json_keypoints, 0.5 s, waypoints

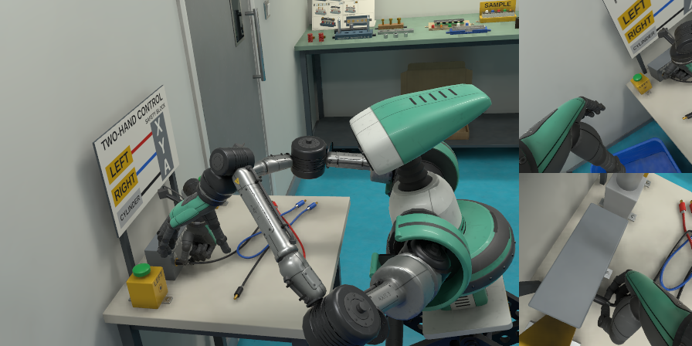R 676 32 31, 26 56 -79, -4 -81 -59, 0, tips 17 36 106, 18 58 108, 6 45 63, -10 42 56, -22 41 51. L 507 298 280, 0 0 -100, -100 0 0, 96, tips 15 12 123, 21 -106 124, 4 -106 125, -13 -107 122, -28 -104 102. Base. Camera 88 1185 892, 26 -86 -43, -96 -24 -12
{"right": {"points": [644.7, -35.3, 125.6, 676.0, 40.2, 37.1, 675.3, 23.8, 25.2], "thumb": [16.6, 36.1, 105.8], "index": [18.3, 57.9, 107.8], "middle": [6.4, 44.9, 63.0], "ring": [-9.9, 42.0, 56.0], "little": [-21.7, 41.5, 50.9]}, "left": {"points": [507.0, 298.2, 399.8, 449.2, 298.2, 279.7, 565.2, 298.3, 279.9], "thumb": [15.1, 12.0, 123.1], "index": [21.1, -105.7, 124.2], "middle": [4.0, -106.2, 125.3], "ring": [-12.5, -106.9, 121.5], "little": [-28.1, -104.4, 102.2]}, "base": [0.0, 0.0, 0.000]}

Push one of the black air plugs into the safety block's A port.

{"right": {"points": [655.4, -37.0, 125.3, 687.2, 38.5, 37.0, 686.5, 22.3, 25.2], "thumb": [21.5, 60.2, 88.4], "index": [24.9, 33.1, 88.9], "middle": [6.4, 45.0, 63.0], "ring": [-10.0, 42.2, 55.8], "little": [-21.4, 41.5, 50.7]}, "left": {"points": [509.4, 298.2, 398.7, 451.3, 298.2, 278.7, 567.3, 298.3, 278.7]}}
